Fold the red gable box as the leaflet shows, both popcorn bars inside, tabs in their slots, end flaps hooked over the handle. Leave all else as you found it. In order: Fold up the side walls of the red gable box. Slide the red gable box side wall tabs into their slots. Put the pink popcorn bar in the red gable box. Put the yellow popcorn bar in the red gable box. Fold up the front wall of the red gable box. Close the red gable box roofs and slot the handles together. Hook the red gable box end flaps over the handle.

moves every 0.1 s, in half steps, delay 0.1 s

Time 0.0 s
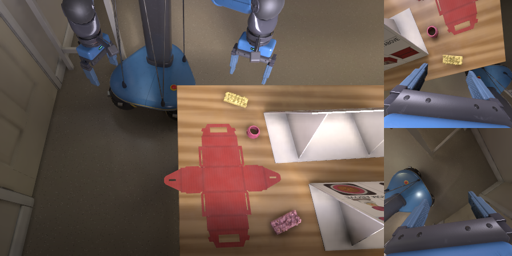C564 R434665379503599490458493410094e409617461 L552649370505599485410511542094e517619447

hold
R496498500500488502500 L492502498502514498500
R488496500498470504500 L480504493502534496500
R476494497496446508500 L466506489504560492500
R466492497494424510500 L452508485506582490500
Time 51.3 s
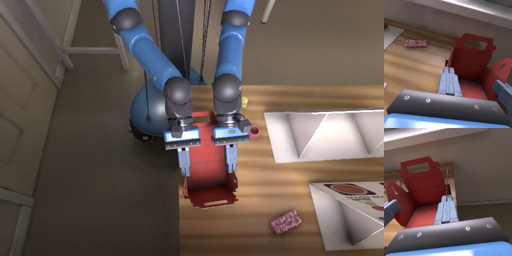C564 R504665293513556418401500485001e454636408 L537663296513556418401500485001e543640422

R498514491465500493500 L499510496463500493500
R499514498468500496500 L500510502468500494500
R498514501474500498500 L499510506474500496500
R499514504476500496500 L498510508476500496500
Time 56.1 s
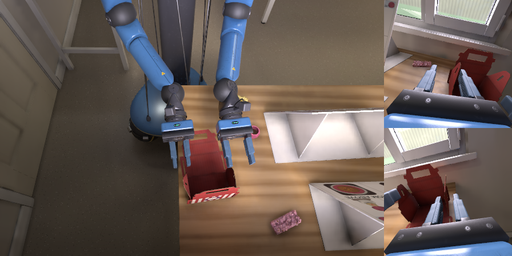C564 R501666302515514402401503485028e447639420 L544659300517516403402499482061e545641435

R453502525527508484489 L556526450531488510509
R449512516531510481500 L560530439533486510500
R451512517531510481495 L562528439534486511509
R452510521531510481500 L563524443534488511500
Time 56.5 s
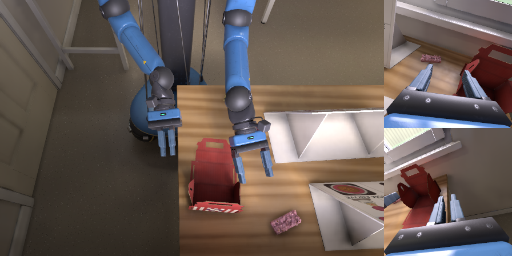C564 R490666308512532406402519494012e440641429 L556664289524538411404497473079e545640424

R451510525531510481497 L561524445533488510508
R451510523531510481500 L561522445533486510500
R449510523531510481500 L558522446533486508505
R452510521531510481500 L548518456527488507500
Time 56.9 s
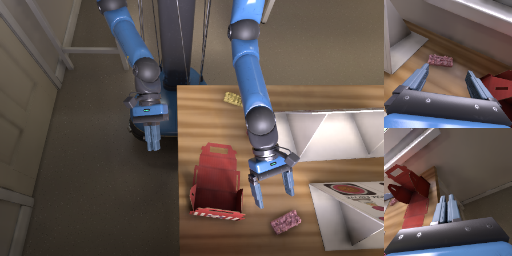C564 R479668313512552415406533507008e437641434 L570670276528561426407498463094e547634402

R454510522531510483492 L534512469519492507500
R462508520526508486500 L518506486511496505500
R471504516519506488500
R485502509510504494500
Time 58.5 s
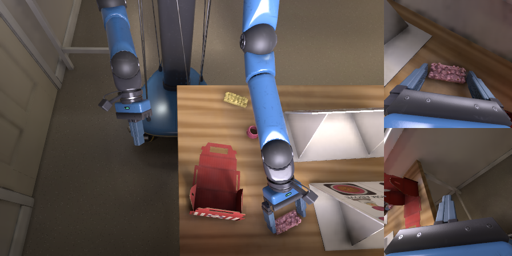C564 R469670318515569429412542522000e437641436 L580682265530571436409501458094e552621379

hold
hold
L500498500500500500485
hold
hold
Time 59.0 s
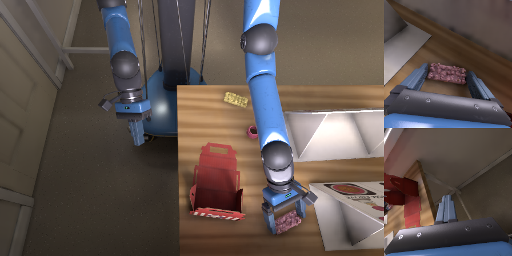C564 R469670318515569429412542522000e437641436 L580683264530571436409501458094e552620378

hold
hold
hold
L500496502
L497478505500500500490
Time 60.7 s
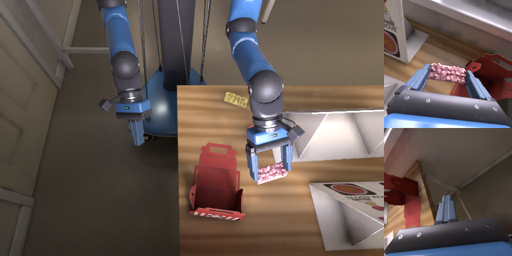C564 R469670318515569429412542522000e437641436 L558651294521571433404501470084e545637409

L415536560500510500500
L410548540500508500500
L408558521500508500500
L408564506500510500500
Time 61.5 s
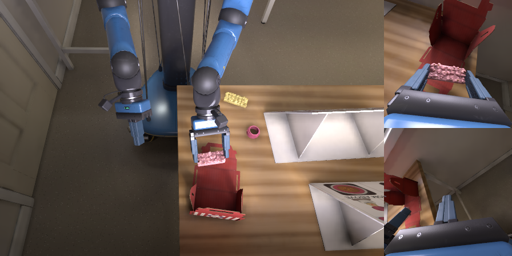C564 R469670318515569429412542523000e437641436 L522672308513570430401501483084e541640424

L492504500
L500498500500500500500
hold
hold
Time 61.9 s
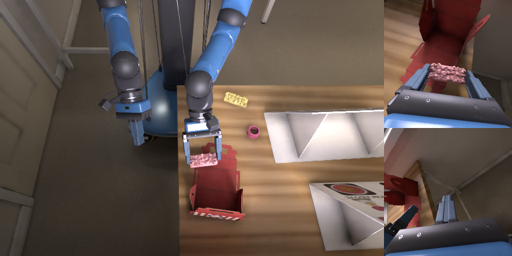C564 R469670318515569429412542522000e437641436 L518674308512571430401501484084e540640423

R516496492501498504510 L523498506
R536492480500498510500 L551496512
R558488467500496516500 L578492519
R574486460501494521516 L595492525
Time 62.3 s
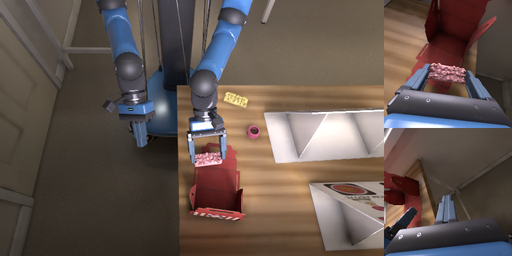C564 R472669316513569429410539522000e438641432 L523674309512571430401501484084e542640425

R581484456501494523500 L602492527
R581482456501494523522 L601490527
R579482456501494523500 L583490522
R579482456501492523516 L560494517
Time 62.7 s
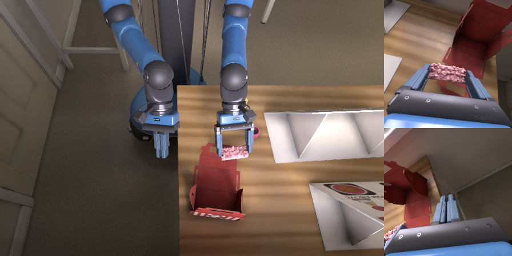C564 R489666306504571429404523518013e448638416 L545672314511571430401500484084e545641434

R579482455501492523500 L531498508
R576482457501494521503
R562486466500496516500
R543490476501496513500
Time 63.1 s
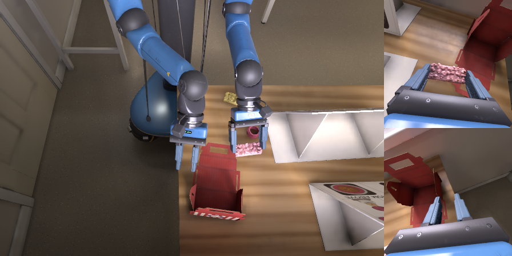C564 R506663296495571430401506513032e462631401 L553671316512571430401501484084e545641437

R521494489
R507496498
hold
hold
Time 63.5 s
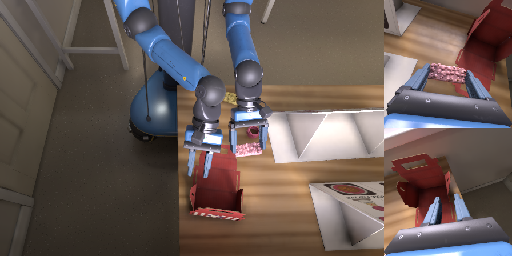C564 R512661293492571430401500511032e467627396 L553671316512571430401501484084e545641437

R499512487
R498524473
R497530468498500500500
R497530470498500500497
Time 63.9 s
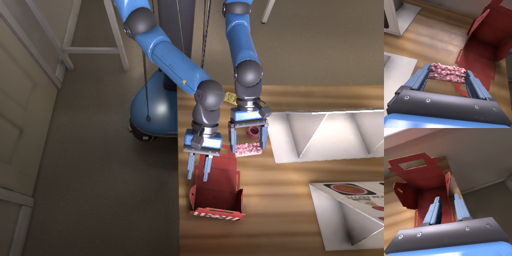C564 R512664290492571430401500511032e468626394 L553671316512571430401501484084e545641437

R498524475
R498516483
R498508493
hold
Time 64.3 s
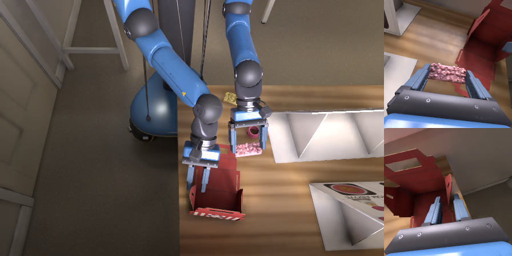C564 R512669285492571430401501511029e469623390 L553671316512571430401501484084e545641436

R500500500
R500500500500498500471
hold
hold
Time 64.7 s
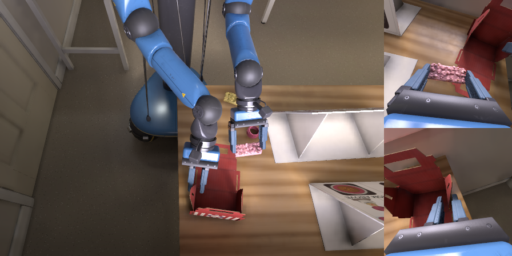C564 R512670284493570429401501511015e469623390 L553671316512571430401501484084e545641437

hold
R495498503500496500500
R487496509500488500500
R477498517500478500500
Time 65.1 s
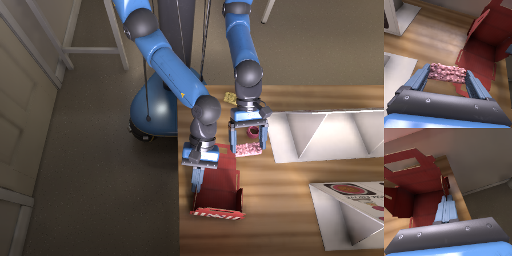C564 R511670284494570429400501509001e468624391 L553671316512571430401501484084e545641437

R468500523500468500500
R468500523500468500500
R474500520500474500500
R486500513498482500527
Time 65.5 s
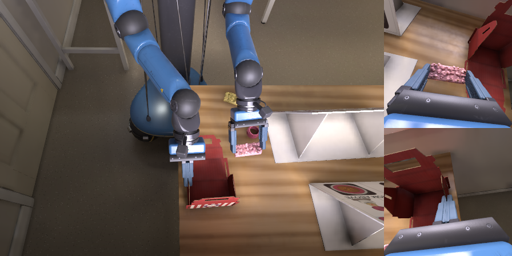C564 R505670289508571430401501489001e459631398 L552671316512571430401501484084e545641436

R495500505
hold
hold
hold
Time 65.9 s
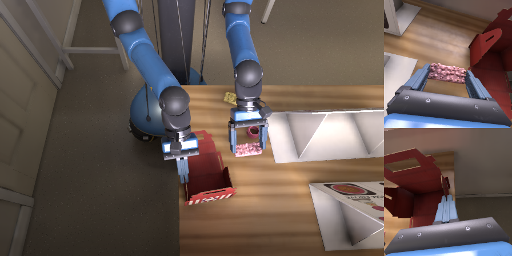C564 R504670290514570430402501481001e456633401 L553671316512571430401501484084e545641437

hold
hold
hold
R498492508
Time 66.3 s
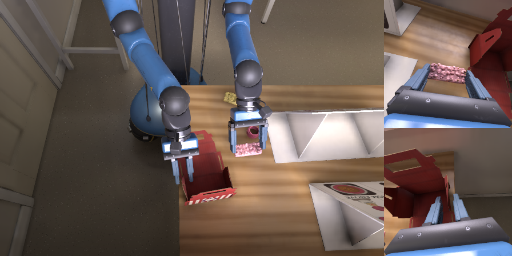C564 R503670290514570430402501481028e456633401 L553671316512571430401501484084e545641437

R497480520
R493464537 L488500497
R487450552 L465500493
R470460554501506494494 L435502486500498500500
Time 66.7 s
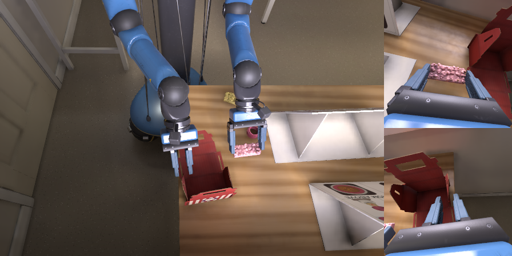C564 R503665295514570430402501481028e455634404 L552672316512571430401501484084e545641436

R448490545504516484500 L413506479
R434514535504522476488 L399510475500498502500
R431522530504522474500 L394510472500498502500
R431522528504522474490 L405508477
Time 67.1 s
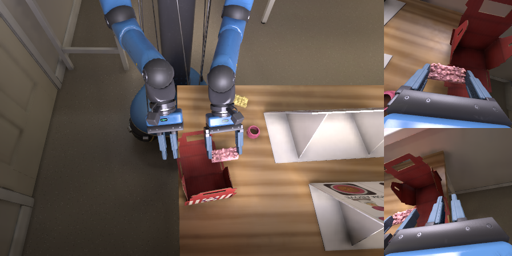C564 R493662305515570430401511491020e448638415 L534673312513570430402501482084e544640430

R431522530504524476500 L426504484
R433522531504524476497 L453502491500500500500
R433522531504522474500
R442520527503520478495 L498500500
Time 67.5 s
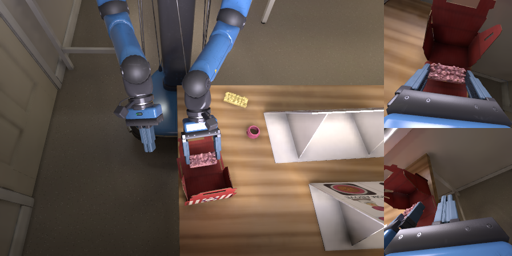C564 R476667313516569429406532510003e440640427 L517674308514570430402501481084e540640422

R456516520502516484500
R472508512500510490500
R486504505
hold
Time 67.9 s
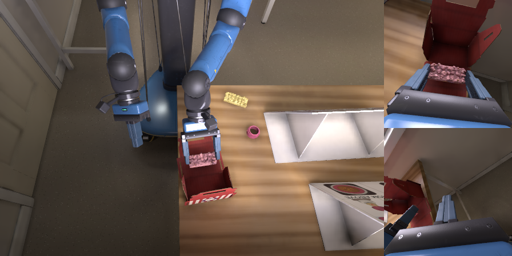C564 R468670316517568429412543520000e437641435 L517674308514571430402501482084e540639422

hold
hold
L504502484
L507508465
L508512449
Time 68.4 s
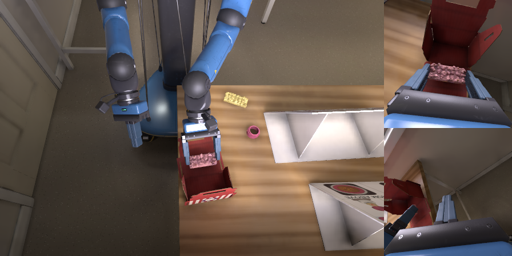C564 R467670316517568429412542520000e437641435 L517675307514571430402501482084e540639421

L509514438500498502500
L511514437
L511512439
L509512447
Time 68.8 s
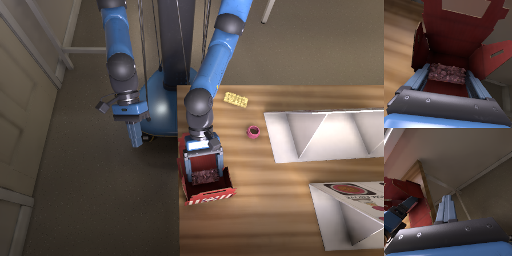C564 R467670316516568429412542520000e437641435 L520678294514571431402500481084e537637410

L508514459
L507514473
L502510484500500500510
L501504494500500500508
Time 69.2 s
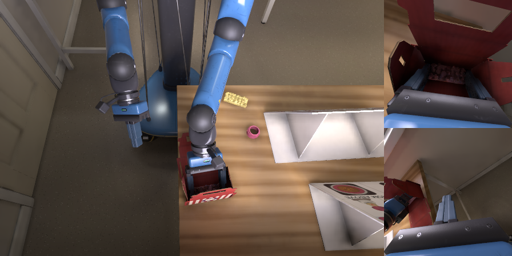C564 R468670316516568429412542520000e437641435 L521681284514571431402500481084e536633401

L500500500
hold
hold
hold
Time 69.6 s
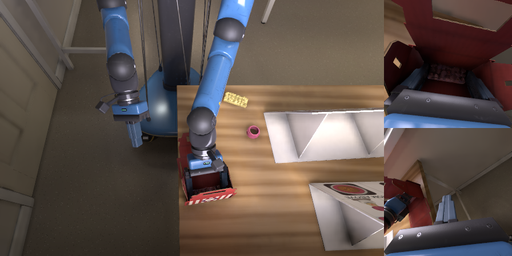C564 R468670316516568429412542520000e437641435 L522682283514571431402500481092e535633401

L500496502
L496484516
L494472533
L489462555
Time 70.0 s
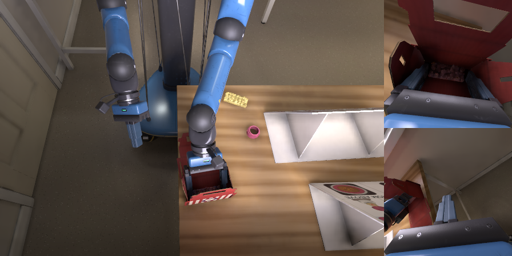C564 R468670316516568429412542520000e437641435 L521681285514571431402500481092e536634402

L484458572
L483462586
L486470591501496504500
L503482589501478523500
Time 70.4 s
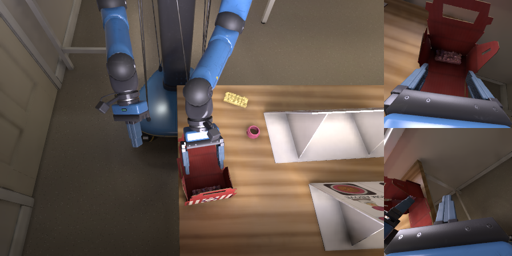C564 R467670316517568429412542520000e437641435 L518672300514571430402500481092e538638415

L521494583501458546500
L531502576502448558500
L534502570504442561500
L537502569504438561500
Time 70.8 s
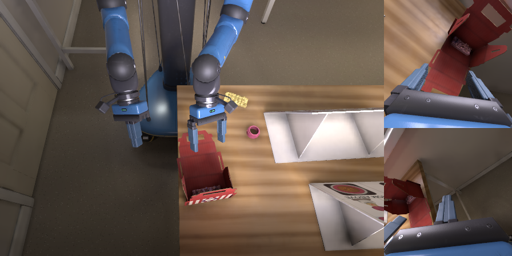C564 R468670316517568429412542520000e437641435 L522670320509575435418468452092e543640430

L536504571506438559500
L538504571507438557500
L537502569507436557500
L537504569509434556500
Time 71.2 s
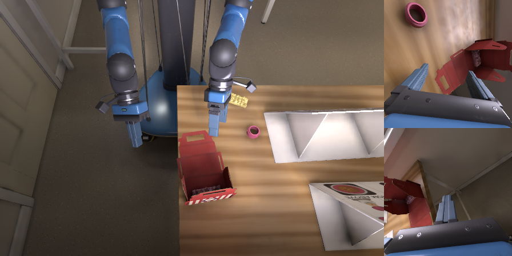C564 R468670316517568429412542520000e437641435 L529670333504580441462446425092e548640444

L536504571511434554500
L536502571512434552500
L537502569515432549500
L537502569515432547500
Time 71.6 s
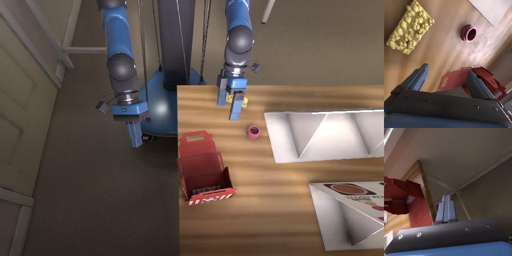C564 R468670316517568429412542520000e437641435 L539671351496586449534453419092e548638457

L536502571515432547500
L536502571518430546500
L533502566518432544500
L528502554516446535500
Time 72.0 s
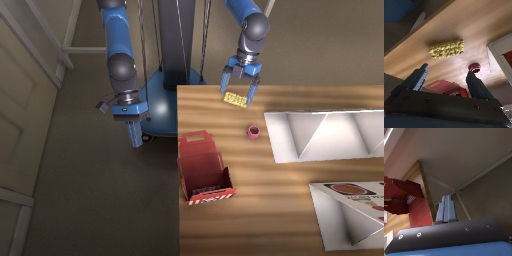C564 R468670317517568429412542520000e437641435 L546671364491589455579479442092e541634468

L519502540513460524500
L510502519505478512500
L505500505
hold
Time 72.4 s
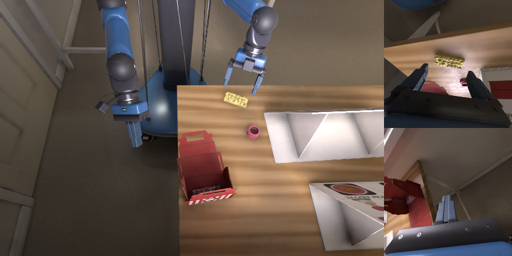C564 R467670316517568429412542520000e437641435 L550672373487590459595500469092e534632472

hold
L499512496
L498526489502500499500
L499532487
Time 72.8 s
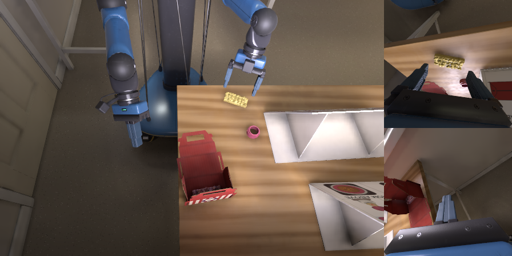C564 R467670317517568429412542520000e437641435 L550673373487591460595500469092e534632472

L499532487
L499532487
L497528489
L496522493
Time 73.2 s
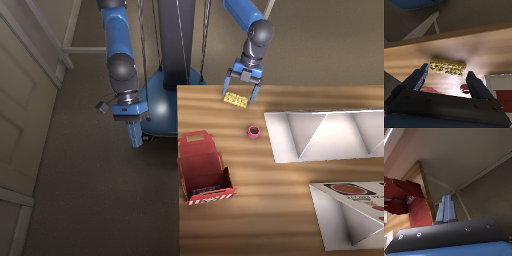C564 R468670316516568429412542520000e437641435 L550681370487591461595500469092e536633470

L497516495
L501508496
L500502498
hold
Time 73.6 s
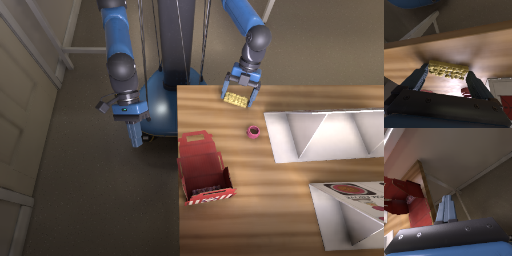C564 R468670316516568429412542520000e437641435 L550684368487591460595500469092e537634469

L500500502500500500487
hold
hold
hold
hold
